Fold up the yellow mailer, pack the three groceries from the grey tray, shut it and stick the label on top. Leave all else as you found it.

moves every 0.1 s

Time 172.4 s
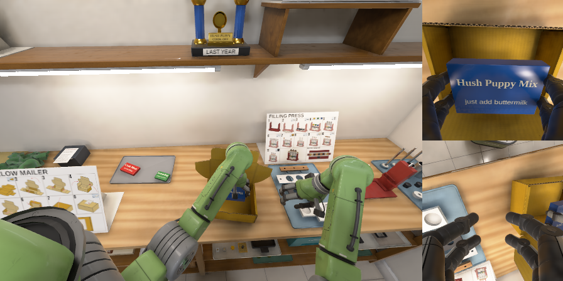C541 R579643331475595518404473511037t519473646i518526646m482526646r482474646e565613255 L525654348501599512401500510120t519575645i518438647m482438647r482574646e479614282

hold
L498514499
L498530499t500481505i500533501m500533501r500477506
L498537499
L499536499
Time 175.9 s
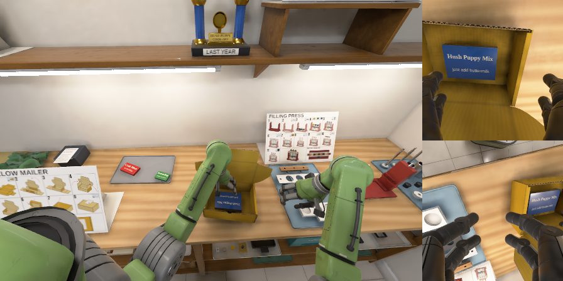C541 R579643331475595518404473511037t519473646i518526646m482526646r482474646e565613255 L506653350502599510400501506126t519578644i518422645m482422645r482578644e472615279

L434499506497494501500
L434500506498494501500
L434500506498495501500
L434500507498494501500
L435500509498492501500
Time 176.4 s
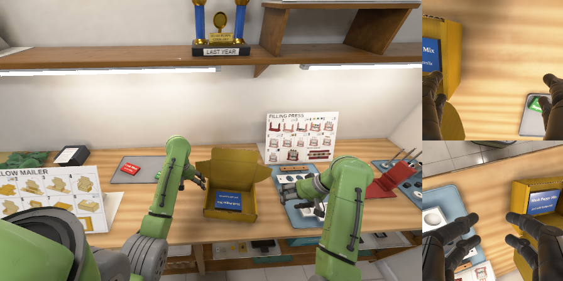C541 R579643331475595518404473511037t519473646i518526646m482526646r482474646e565613255 L472653353501600507400501495126t519578644i518422645m482422645r482578644e462615276

L435501512498490501500
L437501516499488502500
L439501519500485503500
L441501523501482504500
L442501527501479504500
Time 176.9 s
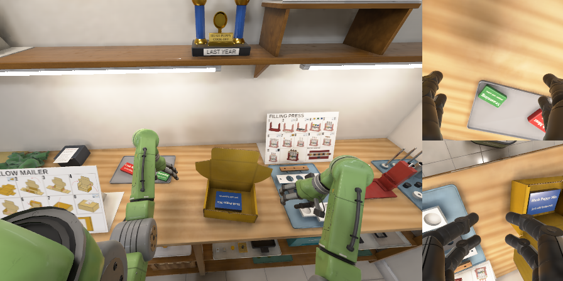C541 R579643331475595518404473511037t519473646i518526646m482526646r482474646e565613255 L439654363497600504405498468126t519578644i518422645m482422645r482578644e454613286

L443501531502476504500
L444502533504475504500
L445502534505474505500
L445501535505473505500
L446500535506473504500
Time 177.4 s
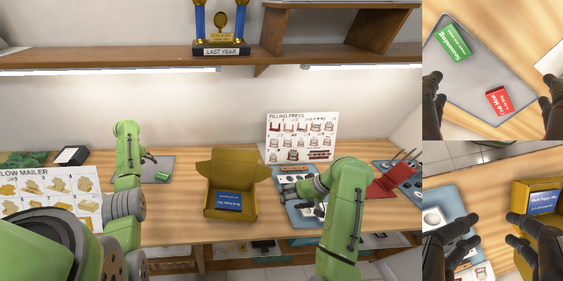C541 R579643331475595518404473511037t519473646i518526646m482526646r482474646e566613254 L409656381489599505430496429126t519578644i518422645m482423645r482578644e443608304

L445501536507473504500
L445501536507473505500
L449500533507475505500
L468499520505485503500
hold
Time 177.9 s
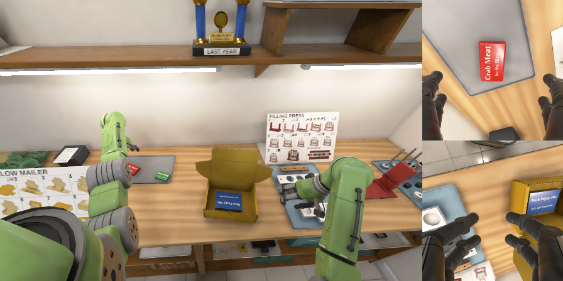C541 R580643330475595518404473511037t519473646i518526646m482526646r482474646e566613254 L386657396482598506462499407126t519578644i518422645m482423645r482578644e430595320

L500498500
hold
L501499498501500501500
hold
hold
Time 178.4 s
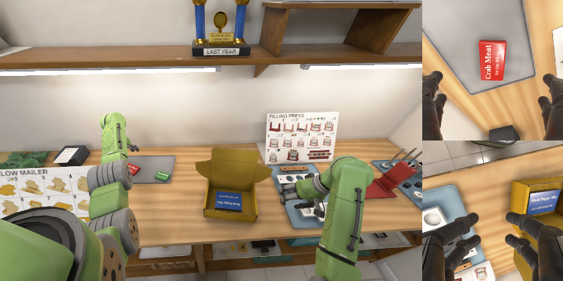C541 R579643331475595518404473511037t519473646i518526646m482526646r482474646e566613254 L386657396480598508462500407126t519578644i518422645m482423645r482578644e430596320

L500498500
hold
L501500498t500496502i500508501m500508501r500496502
L501505498t500490502i500513501m500513501r500490502
L501508499t500489502i500511501m500511501r500489502
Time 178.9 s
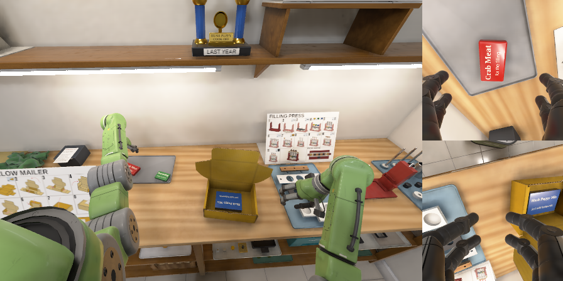C541 R579643331475595518404473511037t519473646i518526646m482526646r482474646e566613254 L386658396480598508462500407122t519571646i518433646m482433646r482571646e430596320

L501508499t500492501i500511500m500511500r500490501
L501508498t500495500i500512500m500512500r500489500
L501509498t500492500i500512500m500512500r500488500
L501509498t500492500i500513500m500513500r500488500
L501508498t500492500i500506500m500506500r500488500
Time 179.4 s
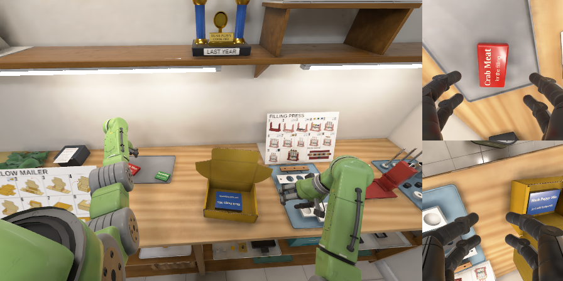C541 R579643331475595518404473511037t519473646i518526646m482526646r482474646e566613254 L386664396480598508462500407092t519558647i518450646m482450646r482554647e430598320

L501508499t500493500i500506500m500506500r500495500
L501508499t500492500r500495500
L501510498t500491500r500496500
L501511498t500498500i500508500m500508500r500491500
L501513498i500501500m500501500r500498500
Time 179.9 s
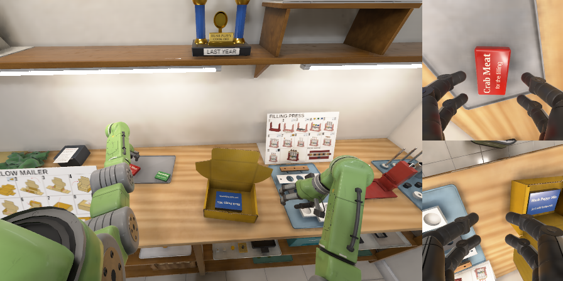C541 R579643331475595518404473511037t519473646i518526646m482526646r482474646e566613254 L386670396480598508462500407076t519549647i518457646m482457646r482544647e430600320

L501515499t500501500i500501500m500501500r500499500
L501518498t500497500i500497500m500497500r500502500
L501518498
L501515498
hold
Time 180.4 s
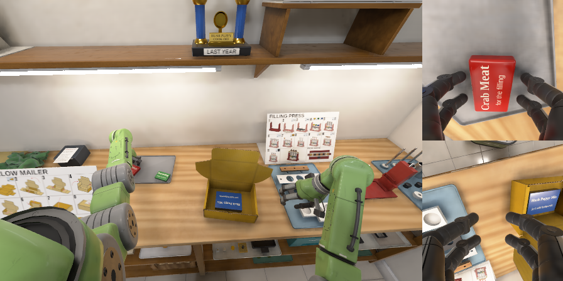C541 R579643331475595518404473511037t519473646i518526646m482526646r482474646e566613254 L386679396480598508462500407076t519546647i518455646m482455646r482545647e429602321

hold
hold
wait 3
L502498498
hold
hold
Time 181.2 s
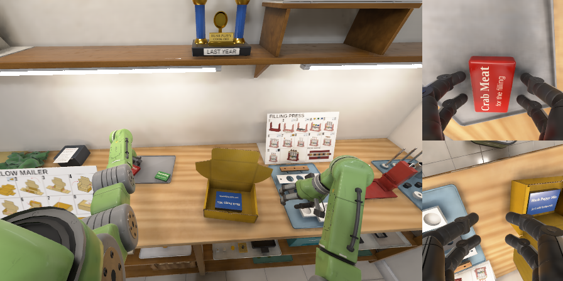C541 R579643331475595518404473511037t519473646i518526646m482526646r482474646e566613254 L387679396480598508462500407076t519546647i518454646m482454646r482545647e430602321

hold
Lt500497500i500503500m500503500r500497500
Lt500495500i500505500m500505500r500495500
Li500505500m500505500
Lt500495500i500505500m500505500r500495500
Lt500495500i500505500m500505500r500495500
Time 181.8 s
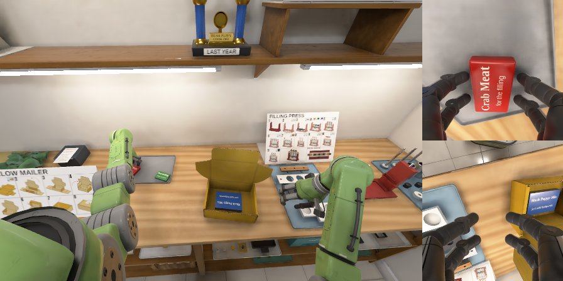C541 R579643331475595518404473511037t519473646i518526646m482526646r482474646e566613254 L387679396480598508462500407064t519540647i518460646m482460646r482540647e430602321

Lt500495500i500505500m500505500r500495500
Lt500495500i500505500m500505500r500495500
Lt500495500i500505500m500505500r500495500
Lt500495500i500505500m500501500r500495500
Lt500496499m500505499r500495499
Lt500490498i500515497m500515497r500485497
Lt500484496i500525494m500525494r500476494
Lt500482495i500527493m500527493r500474493
hold
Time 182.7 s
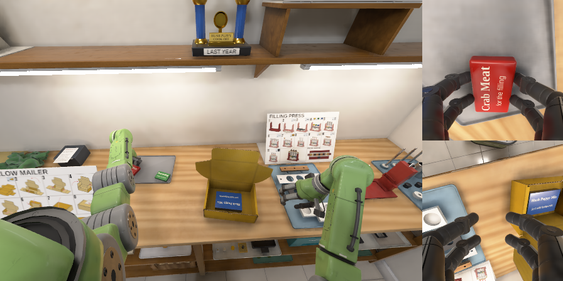C541 R579643331475595518404473511037t519473646i518526646m482526646r482474646e566613254 L387679396480598508462500407052t519533646i518465646m482465646r482534646e430602321

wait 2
L501496498
L501486498
L501474498
L503461497
L507454495499502500500
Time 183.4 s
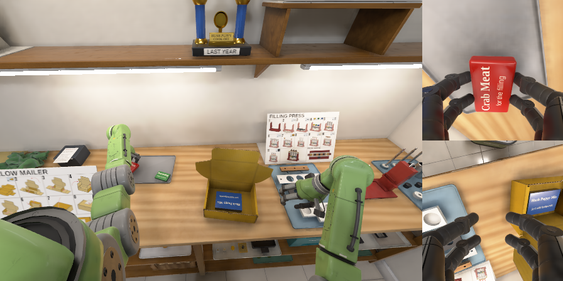C541 R579643331475595518404473511037t519473646i518526646m482526646r482474646e566613254 L387669395480598508462500407052t519533646i518465646m482465646r482534646e431601319

L519460489497508499500
L532471481494514498500
L546484472491520497500
L554492467490523497500
L558496465490525496500
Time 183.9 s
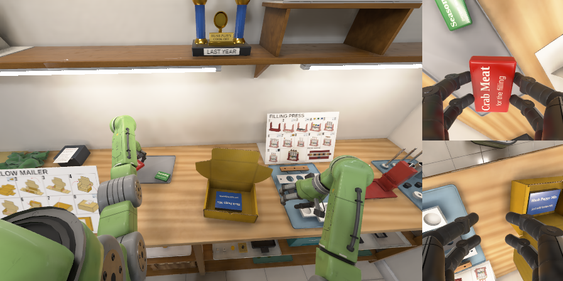C541 R579643331475595518404473511037t519473646i518526646m482526646r482474646e566613254 L406656385485599503438493422052t519533646i518465646m482465646r482534646e440603310

L559496465490526495500
L559496465490526494500
L559497465490526494500
L559497467492525494500
L559497468493524494500
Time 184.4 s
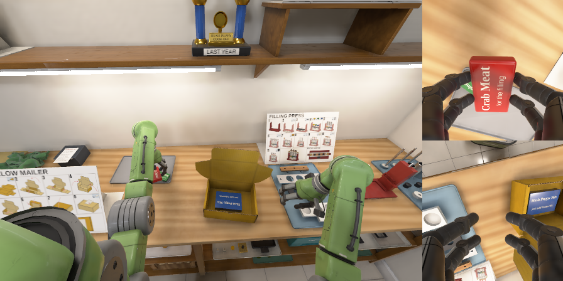C541 R579643331475595518404473511037t519473646i518526646m482526646r482474646e565613255 L437654367492600495409491460052t519533646i518465646m482465646r482534646e453605295

L560498471495521494500
L560498474497518494500
L561499478500515495500
L561499481503513496500
L562500484505510497500
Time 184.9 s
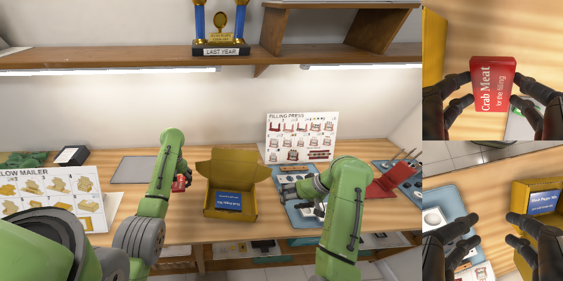C541 R579643331475595518404473511037t519473646i518526646m482526646r482474646e565613255 L469653355498600495400497491052t519533646i518465646m482465646r482534646e462605283

L563500487506508497500
L563500489507507498500
L563500489508506498500
L563500489509505498500
L563500489509505498500
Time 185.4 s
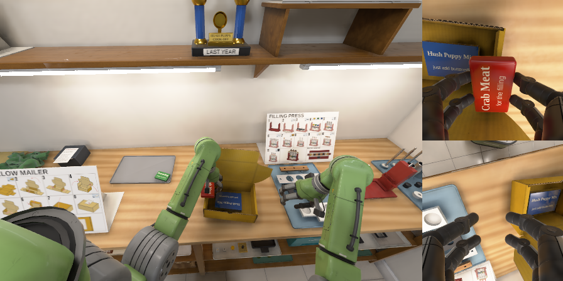C541 R579643331475595518404473511037t519473646i518526646m482526646r482474646e565613255 L502653350500600510400499504052t519533646i518465646m482465646r482534646e469609277

L562500490509506499500
L558500490509505499500
L537500493506503499500
hold
L501499499
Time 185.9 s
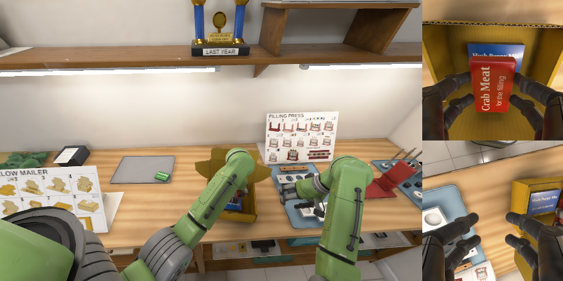C541 R579643331475595518404473511037t519473646i518526646m482526646r482474646e565613255 L525654347501598521401499510052t519533646i518465646m482465646r482534646e476611277

L499499500500500498500
hold
hold
L499499499
hold
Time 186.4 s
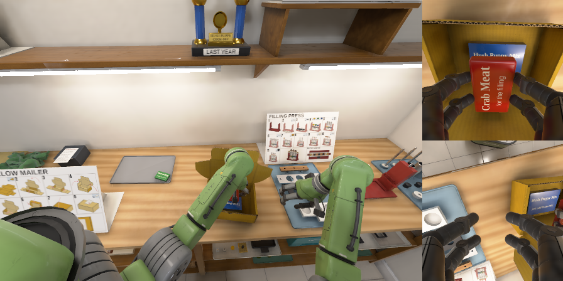C541 R579643331475595518404473511037t519473646i518526646m482526646r482474646e565613255 L525654348502598521401500510052t519533646i518465646m482465646r482534646e476611277

L499508499
L499525499
Re500499501 L499535499e498519498
L499535499
L499530499
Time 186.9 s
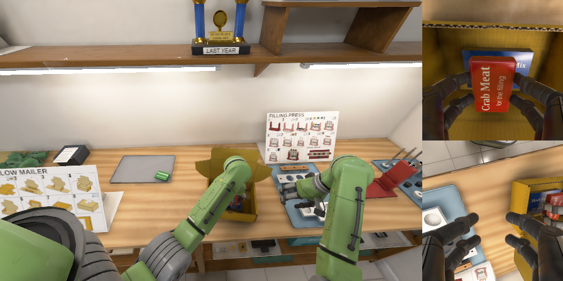C541 R579642331475595518404473511037t519473646i518526646m482526646r482474646e565612255 L525665348502598521401500510052t519533646i518465646m482465646r482534646e475616276

L499521499
L499513499
hold
L500500499
hold
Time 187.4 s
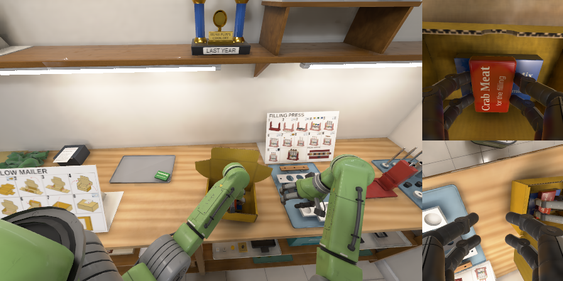C541 R579642331475595518404473511037t519473646i518526646m482526646r482474646e565612255 L525672348502598521401500510052t519533646i518465646m482465646r482533646e475619275

hold
hold
hold
L498500500
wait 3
Lt500491499i500514498m500513498r500487498
Lt500501500i500501500m500501500r500499500
Li500499500m500499500r500501500
Lt500501500i500499500m500499500r500501500
Lt500501500i500498500m500498500r500501500
Lt500502500i500498500m500498500r500502500
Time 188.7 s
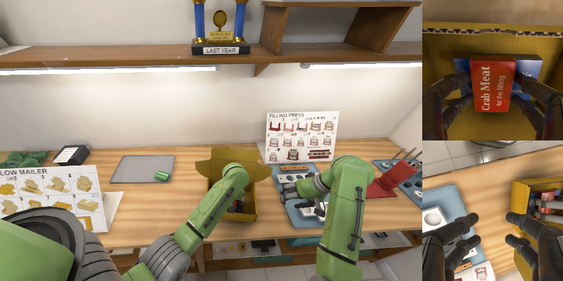C541 R579642331475595518404473511037t519473646i518526646m482526646r482474646e565612255 L525672348502598521401500510057t519536647i518463647m482463646r482536647e475619275

Lt500508500i500492500m500492500r500509500
Lt500507500i500494500m500494500r500507500
hold
hold
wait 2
L499488499
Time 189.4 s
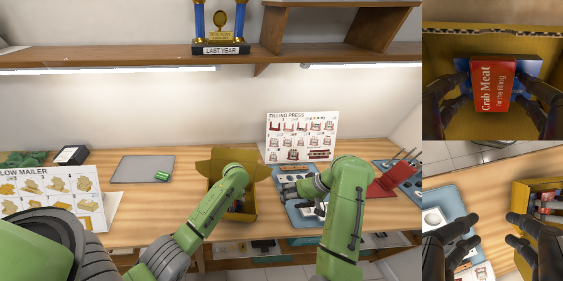C541 R579642331475595518404473511037t519473646i518526646m482526646r482474646e565612255 L525672348502598521401500510070t519543647i518457647m482457646r482543647e475619275

L498467499
L492455500499500500500
L483459501497499501500
L469470504495497501500
L455482506493496501500
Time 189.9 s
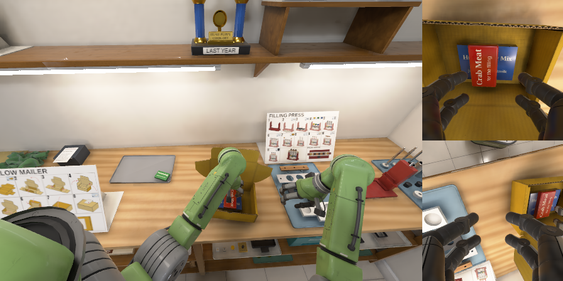C541 R579642331475595518404473511037t519473646i518526646m482526646r482474646e565612255 L518654349502598518400500509070t519543647i518457647m482457646r482543647e473611276

L444491508492495501500
L437497509491494501500
L434499509490494501500
L433501508490494501500
L436500510491493502500
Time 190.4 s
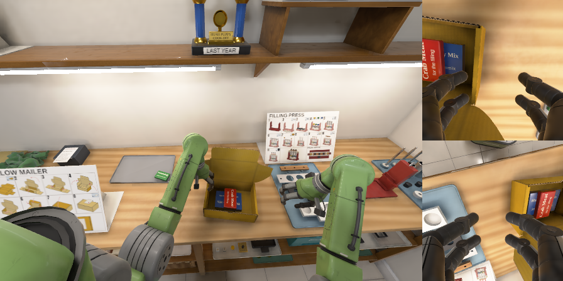C541 R579642331475595518404473511037t519473646i518526646m482526646r482474646e565612255 L486652353501600502400501498070t519543647i518457647m482457646r482543647e465607279

L439500511492492502500
L444500512494489503500
L450501514496486504500
L456501516498483504500
L461501518500480505500
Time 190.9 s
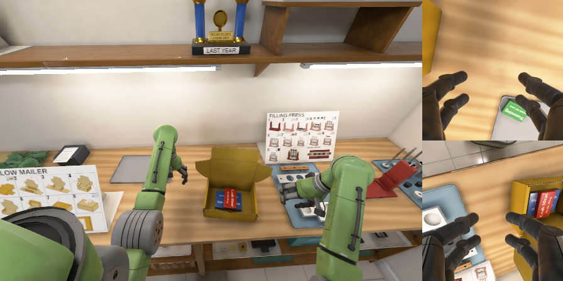C541 R579642331475595518404473511037t519473646i518526646m482526646r482474646e565612255 L457653359498600491403496477070t519543647i518457647m482457646r482543647e459604289

L467501520502477506500
L473502522505474506500
L478502524507472505500
L480502524507471505500
L479502524508471505500
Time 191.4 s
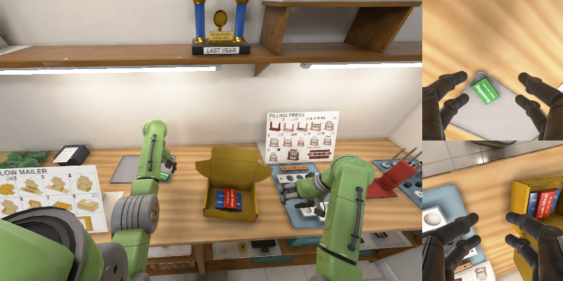C541 R579642331475595518404473511037t519473646i518526646m482526646r482474646e565612254 L443654371493600495425491434070t519543647i518457647m482457646r482543647e455602298

L479502525509471504500
L480502525509471504500
L480502525509470503500
L485501519508477502500
L493500509505489502500
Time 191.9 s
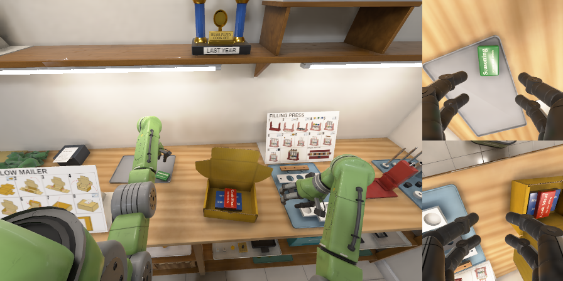C541 R579642331475595518404473511037t519473646i518526646m482526646r482474646e565612254 L432656384488599503467499406070t519543647i518457647m482457646r482543647e451601306

L499499502502497501500
hold
hold
L500513500500500498500t500495500i500505500m500505500r500495500
L500526501499500496500
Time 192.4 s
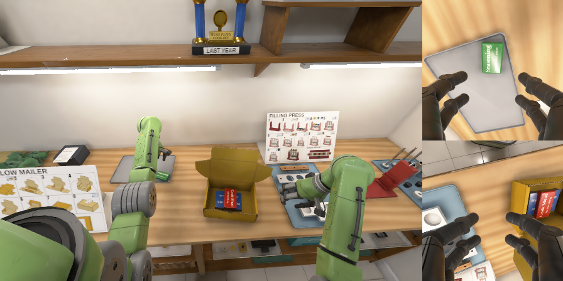C541 R579642331475595518404473511037t519473646i518526646m482526646r482474646e565612255 L431658385488599504470500405069t519542647i518457647m482457646r482542647e451602307

L500531501499500495500t500495500i500505500m500505500r500495500
L501529501499500496500t500495500i500505500m500505500r500495500
L501524500499500497500t500498500i500503500m500503500r500497500
L501519499500500498500t500492498i500512498m500512498r500488498
L500514499t500499500i500502500m500502500r500498500
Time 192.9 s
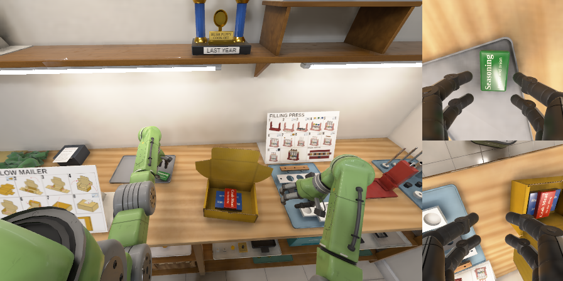C541 R579642331475595518404473511037t519473646i518526646m482526646r482474646e565612254 L432672386495600501470500405053t519535646i518466646m482466646r482534646e449606309

L500513498t500492499i500510499m500510499r500490499
L500511498t500502501i500496501m500496501r500504501
L501511499
L501506499
Lt500502500r500503500
